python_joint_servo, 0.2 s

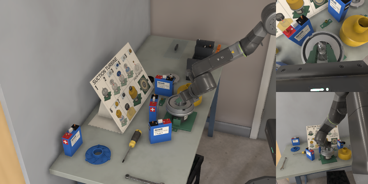R joints 4 34 91 127 -35 83, 598 -97 126, 45 -49 -75, -74 -68 0, 23. Torso joints 416. Camera 635 1287 1129, 10 -82 -57, -99 -10 -3
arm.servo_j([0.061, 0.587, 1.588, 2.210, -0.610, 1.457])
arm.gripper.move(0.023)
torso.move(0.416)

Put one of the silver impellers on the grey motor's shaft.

arm.servo_j([0.059, 0.596, 1.590, 2.199, -0.607, 1.472])
arm.gripper.move(0.013)
